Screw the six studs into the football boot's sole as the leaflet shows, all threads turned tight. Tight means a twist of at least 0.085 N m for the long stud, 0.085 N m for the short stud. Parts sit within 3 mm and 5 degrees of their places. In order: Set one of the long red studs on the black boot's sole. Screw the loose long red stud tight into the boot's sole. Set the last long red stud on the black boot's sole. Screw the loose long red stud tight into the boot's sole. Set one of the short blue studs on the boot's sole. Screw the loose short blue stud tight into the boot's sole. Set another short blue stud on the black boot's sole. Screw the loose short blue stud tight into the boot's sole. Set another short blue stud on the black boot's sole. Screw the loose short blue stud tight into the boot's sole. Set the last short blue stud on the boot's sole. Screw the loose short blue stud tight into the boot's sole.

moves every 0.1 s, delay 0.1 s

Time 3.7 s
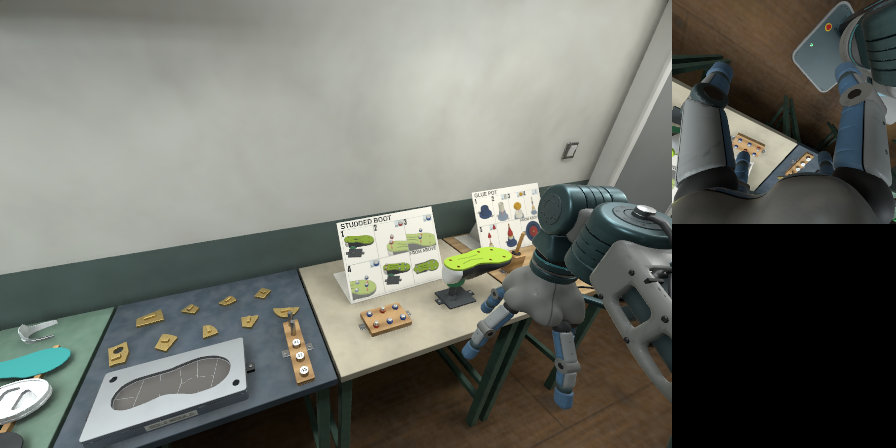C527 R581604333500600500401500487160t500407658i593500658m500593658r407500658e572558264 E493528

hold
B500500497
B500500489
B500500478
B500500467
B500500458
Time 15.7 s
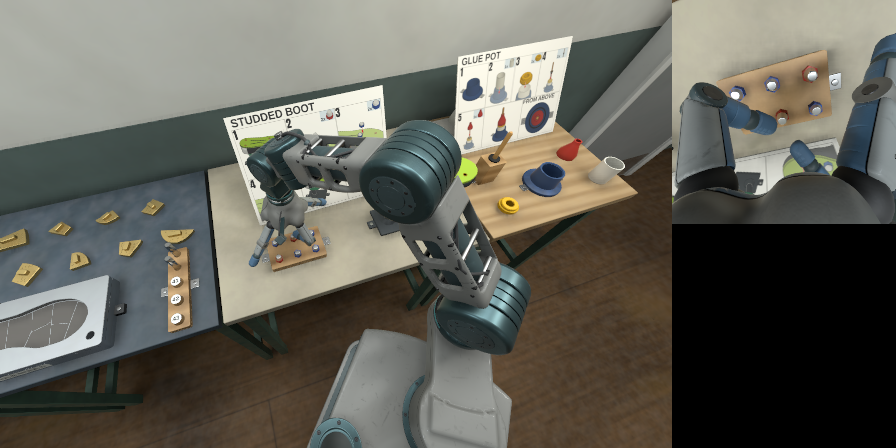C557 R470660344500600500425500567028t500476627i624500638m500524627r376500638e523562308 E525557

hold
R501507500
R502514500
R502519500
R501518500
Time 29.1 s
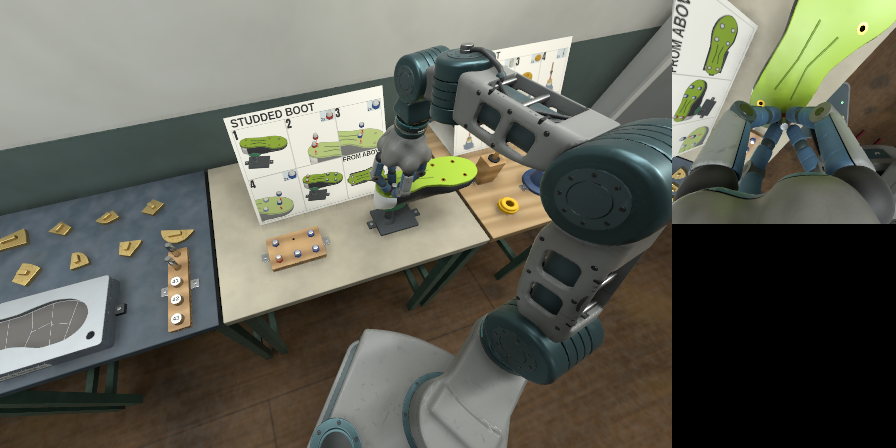C557 R534625356500600500514500401017t500482658i517500659m500518658r484500659e568549293 E525557

R501501500500523500500r508500495
R500501500500544500500t500505498
R500500500500555500500
R500500500500557500500
R500501499500558500500
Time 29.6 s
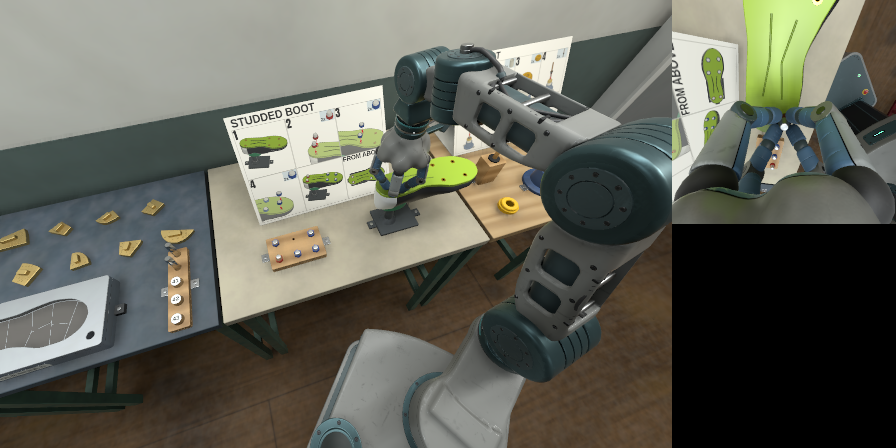C557 R534625356500600500454500411015t500483657i517500658m500517657r484500657e567549293 E525557

R500501499500558500500e501502501
R500500500499557500500
R500500500499557500500
R500501500500558500500
R500500499500558500500
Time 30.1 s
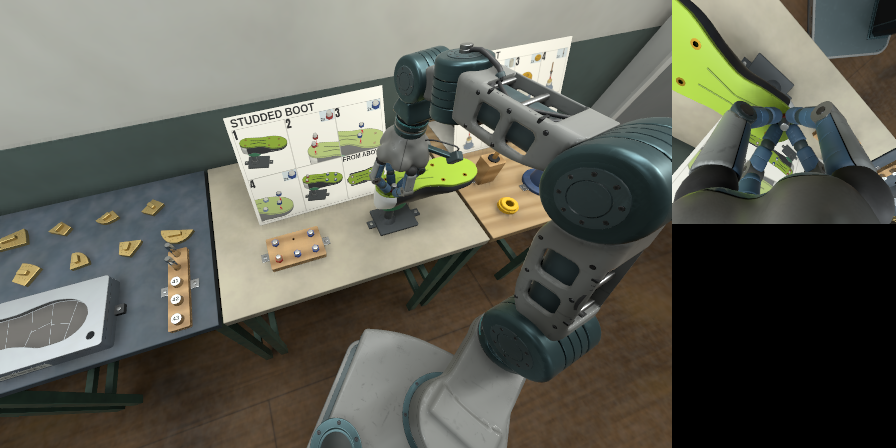C557 R535625356500600500400500494015t500483657i517500658m500517657r484500657e567549292 E525557

R500500500500557500500
R500501500500557500500
R500500500500557500500
R500500500500557500500
R500501500500558500500
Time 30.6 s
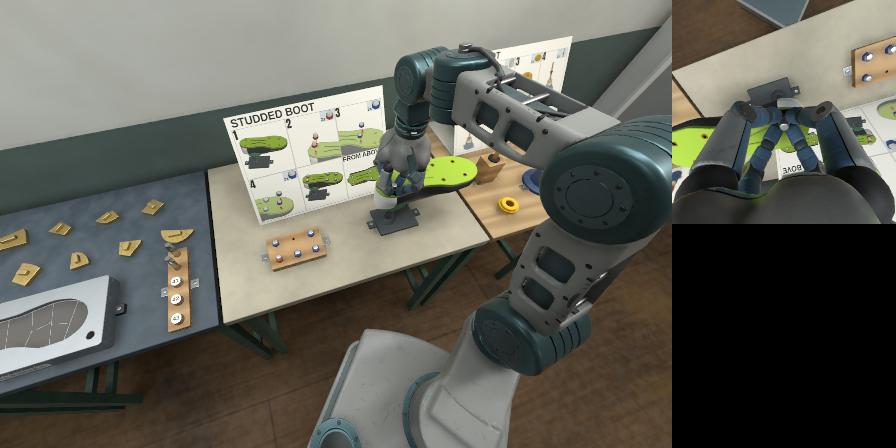C557 R535625356500600500444500583015t500483657i517500658m500517657r484500657e566548292 E525557

R500500500500558500500
R500500500500557501500
R500501500500557500500
R500500500500558500500
R500500500500558500500
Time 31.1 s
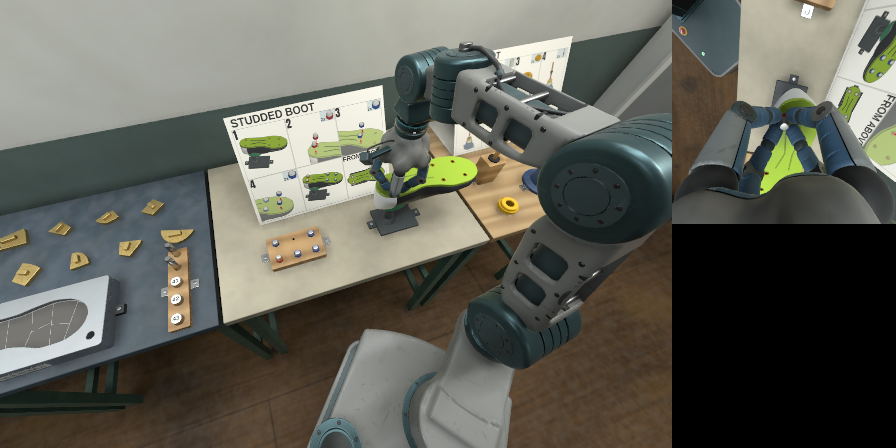C557 R534625356500600500543500590015t500483657i517500658m500517657r484500657e565547292 E525557

R500501500501557500500e501500499
R500500500500557500500
R500500500500557500500
R500501500500558500500
R500501500500558500500
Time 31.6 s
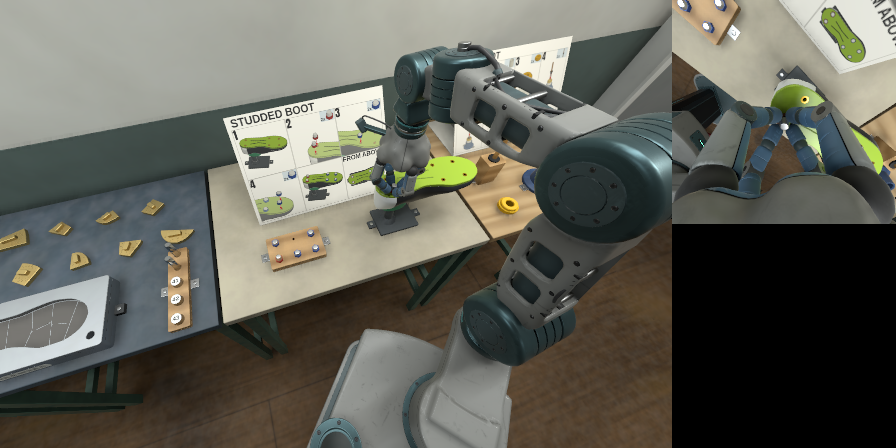C557 R535625356500600500600500509015t500483657i517500658m500517657r484500657e564547291 E525557

R500501500500557500500
R500501500500557500500
R500500500500555500500
R501500500500541500500
R501501500500525499500i492500496r506500498
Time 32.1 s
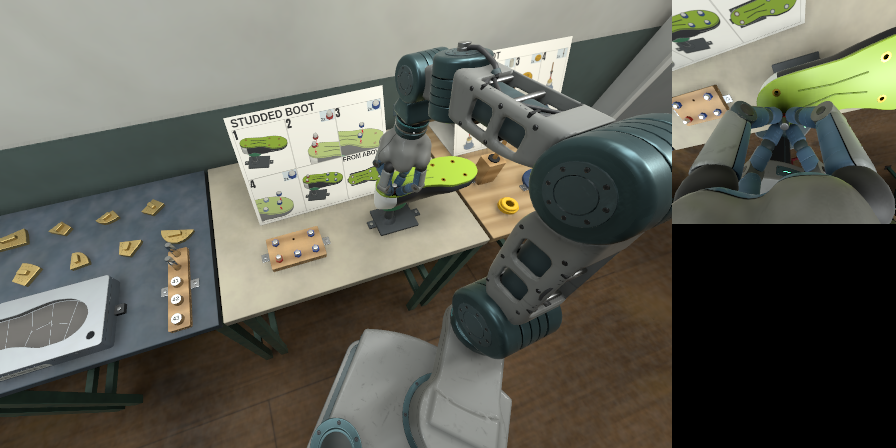C557 R534625356499600500562500421015t500483657i517500658m500517657r484500657e562546291 E525557

R501500501500517499500e483498495
R501500501500516500500e470497491
R499501500500516500500e463498489
R499501500500515499500i494500497r508500496e462499491
R499501500500515499500i495500497m500494497e461500494
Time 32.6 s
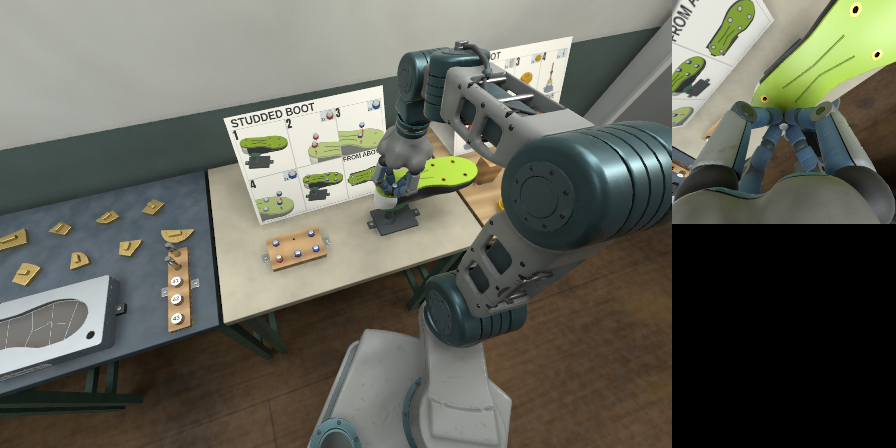C557 R535625356499600500533500406013t500484657i515500657m500516657r483500658e548545287 E525557

R499501500500514499500t500502499i497500499m500497499r504500498e463500495
R500501500500512499500t500499500i501500500m500501500r499500500e466500497
R500501500500508499500t500497500i502500500m500503500r497500500e476500499
R500501500500504499500t500496500i504500500m500505500r495500500
Rt500496500i504500500
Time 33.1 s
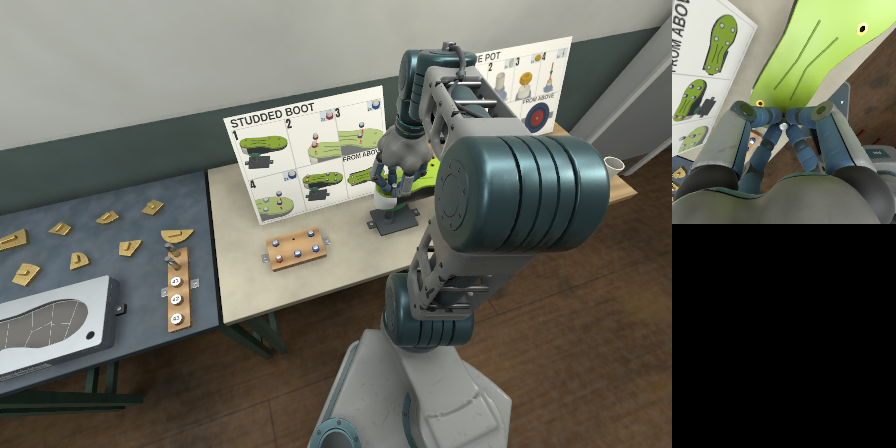C557 R535625356500600500513500401017t500482657i517500657m500518657r482500658e535545286 E525557

R500501500
Rt500498500i502500500r498500500
R500500500500494500500i502500500
R500500500500475500500
R500500500500455500500i502500501m500501501
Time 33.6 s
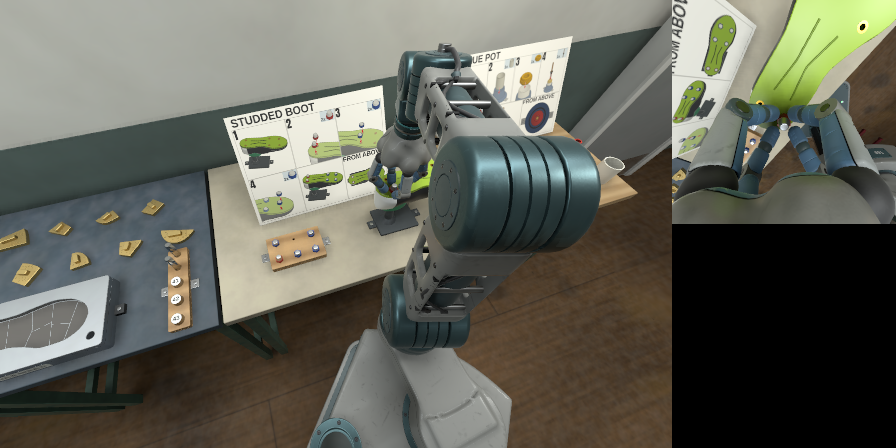C557 R535625356500600500520500402024t500478657i521500657m500521657r478500658e535545286 E525557

R500500500500444501500
R501499500500442501500
R501499500500443500500
R500500500500443500500
R500500500500443500500
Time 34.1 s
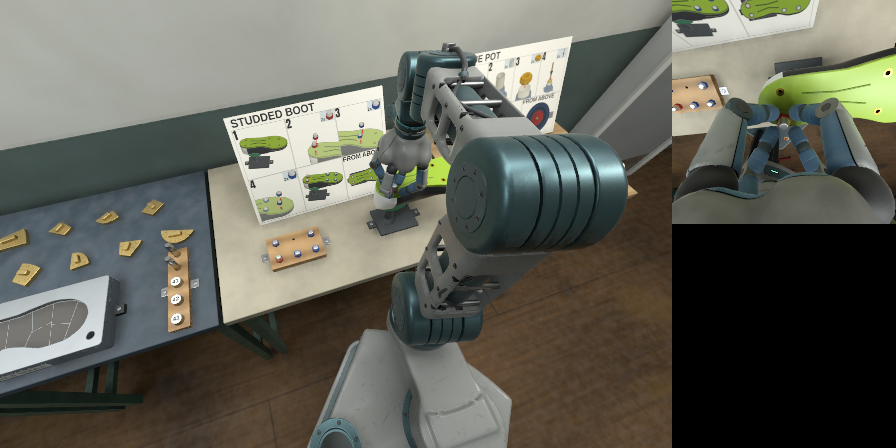C557 R535625356501600500593499462025t500478657i523500658m500523658r477500658e541545286 E525557

R501500500500442501500
R500500500500442501500
R500500500500443500500
R500500500500443500500
R500500500500443500500
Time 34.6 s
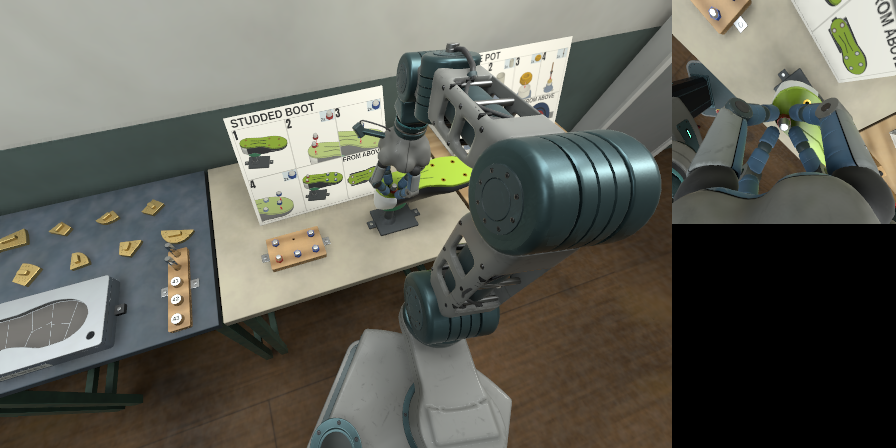C557 R534625356500600500579500561025t500478657i523500658m500523658r477500658e547545286 E525557

R501500500500443500500
R500500500500443500500
R500500500499443500500
R500500500499443500500
R500500500500443500500
